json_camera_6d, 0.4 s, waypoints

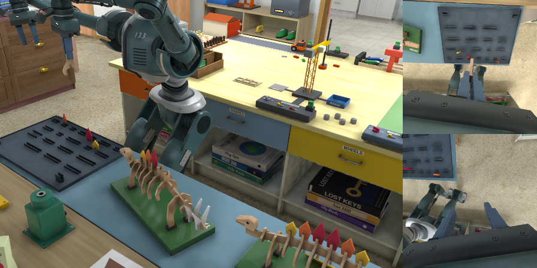R -720 -390 1598, 15 92 36, -91 -2 42, 61. L -439 -262 1258, -3 87 49, -67 -38 64, 5. Base. Camera 745, 3 -87 -49
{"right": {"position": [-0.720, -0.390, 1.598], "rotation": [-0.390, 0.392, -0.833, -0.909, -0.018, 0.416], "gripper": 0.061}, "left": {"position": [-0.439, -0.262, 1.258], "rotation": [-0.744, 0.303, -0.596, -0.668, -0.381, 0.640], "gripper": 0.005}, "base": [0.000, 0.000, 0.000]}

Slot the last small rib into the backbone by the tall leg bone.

{"right": {"position": [-0.759, -0.411, 1.649], "rotation": [-0.148, 0.448, -0.882, -0.989, -0.043, 0.143], "gripper": 0.061}, "left": {"position": [-0.380, -0.225, 1.203], "rotation": [-0.744, 0.309, -0.593, -0.667, -0.405, 0.626], "gripper": 0.000}, "base": [0.000, 0.000, 0.000]}
